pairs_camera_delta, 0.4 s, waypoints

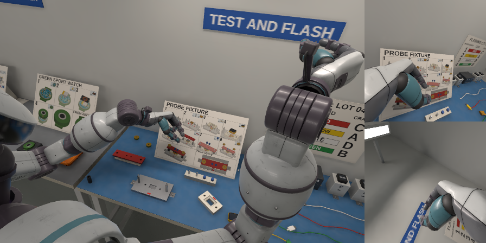R 311 -178 523, 2 -68 74, 100 0 -3, 9, tips 21 37 153, 23 79 155, 8 54 93. L -14 64 1003, 63 76 19, -41 53 -74, 9, tips 21 -37 153, 23 -79 155, 8 -54 93. Camera 858, 4 -80 -59

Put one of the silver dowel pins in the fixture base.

R: position x=+0 y=+0 z=+0 grip=+1 thumb thumb_x=+0 thumb_y=+0 thumb_z=+0 index index_x=+0 index_y=+0 index_z=+0 middle middle_x=+0 middle_y=+0 middle_z=-1 | L: position x=+11 y=+97 z=+47 rotation rx=+4.4 ry=+1.8 rz=+13.5 thumb thumb_x=+0 thumb_y=+0 thumb_z=+0 index index_x=+0 index_y=+0 index_z=+0 middle middle_x=+0 middle_y=+0 middle_z=-1
